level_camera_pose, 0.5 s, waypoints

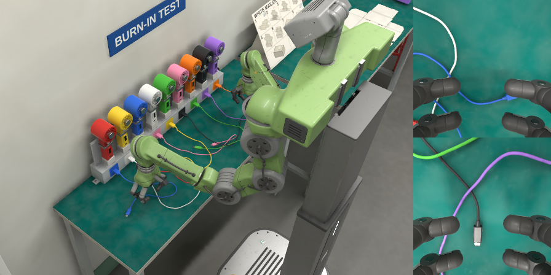R 215 1472 1584, -2 100 -1, -68 0 73, 38, tips 18 -27 131, 18 27 131, -18 27 130, -18 -27 130. L -169 1421 1046, 0 100 0, -61 0 -79, 38, tips 18 27 131, 18 -27 131, -18 -27 130, -18 27 130. Base. Camera 1531, 2 73 68, 100 -3 0
R554868646498600499432500573038t500500500i500500500m500500500r500500500 L458855512500600500439500421038t500500500i500500500m500500500r500500500 B500500500

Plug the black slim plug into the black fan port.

R556869646498600498437500578037t500501500i500498500m500499500r500501500 Lt501501500
